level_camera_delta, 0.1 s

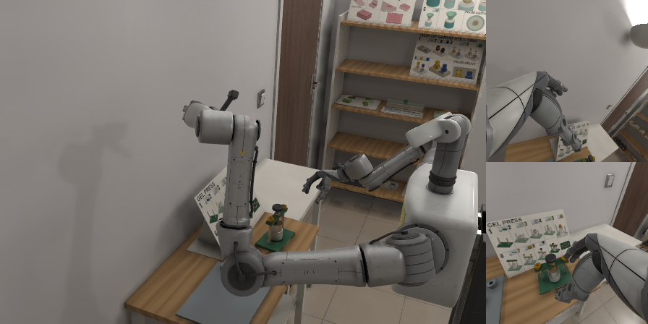R 302 987 1723, -53 82 -22, -38 0 93, 69, tips 12 8 134, 26 93 136, 6 94 136, -11 44 71. L -62 485 1258, 39 45 80, 85 16 -50, 104, tips 9 10 133, 25 -112 135, 7 -113 135, -11 -113 131. Base. Camera 1252, 1 44 90, 100 -3 0

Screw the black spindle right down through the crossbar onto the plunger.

done
